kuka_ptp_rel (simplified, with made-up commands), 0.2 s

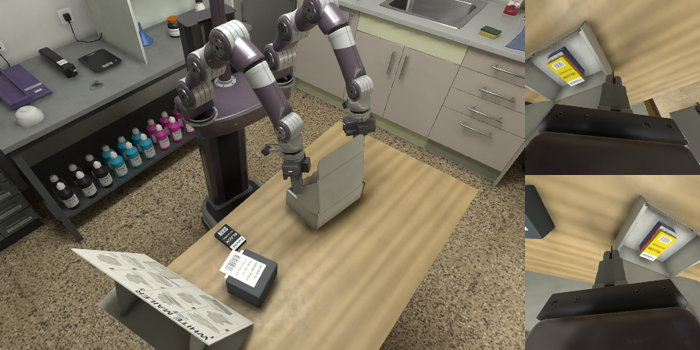R joints -9 33 2 101 -1 30 -26, 532 -120 175, 25 3 -97, -57 81 -12, 2. L joints -3 28 9 99 0 30 -30, 526 161 175, 24 -2 -97, 53 84 12, 2. Torso joints 743. Base. Camera 1009 -612 993, -54 40 -74, 61 79 -1

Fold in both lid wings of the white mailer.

R: PTP_REL {A1 -1.67, A2 -0.56, A3 0.42, A4 0.58, A5 -1.87, A6 -0.35, A7 13.96}
R: GRIP(0.1)
L: PTP_REL {A1 -1.55, A2 -0.71, A3 0.46, A4 0.85, A5 -1.57, A6 -0.66, A7 13.46}
L: GRIP(0.0)
